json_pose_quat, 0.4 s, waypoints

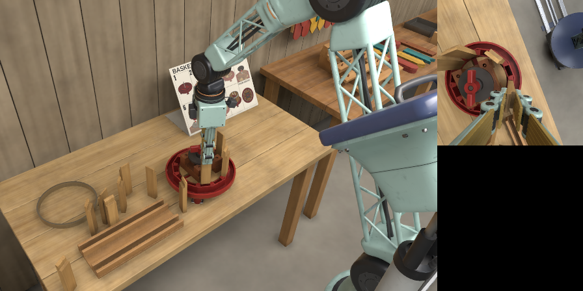R 670 28 214, 0 0 -100, -87 50 0, 15. Base. Camera -66 687 1096, 55 -53 -64, -66 -75 6
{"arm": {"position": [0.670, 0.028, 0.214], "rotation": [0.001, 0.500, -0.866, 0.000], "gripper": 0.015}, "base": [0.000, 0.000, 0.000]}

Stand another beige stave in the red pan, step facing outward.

{"arm": {"position": [0.670, 0.029, 0.189], "rotation": [0.001, 0.497, -0.868, 0.000], "gripper": 0.000}}
